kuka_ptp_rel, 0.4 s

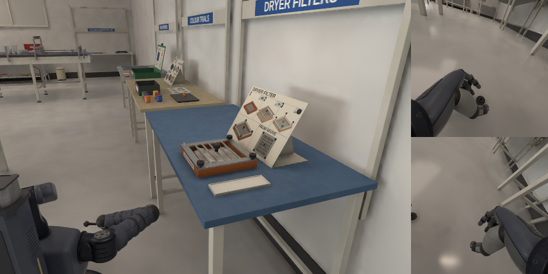R joints 79 32 -106 104 36 -67 91, 548 -89 209, 0 0 -100, 100 0 0, 27, tips 14 17 124, 15 76 125, 6 43 74, -10 41 65, -22 39 60. L joints 5 24 -38 86 -24 -27 118, 541 121 56, 44 -63 -65, -82 -57 0, 28, tips 15 -17 125, 15 -76 125, 7 -43 74, -10 -40 66, -21 -39 59. Torso joints 66. Base. Camera -849 -577 1388, 93 -7 -36, -8 -100 0

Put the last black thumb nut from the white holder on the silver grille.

L: PTP_REL {A1 0.20, A2 -0.76, A3 0.20, A4 -1.31, A5 -0.62, A6 0.74, A7 0.14}
L: GRIP(27.4)
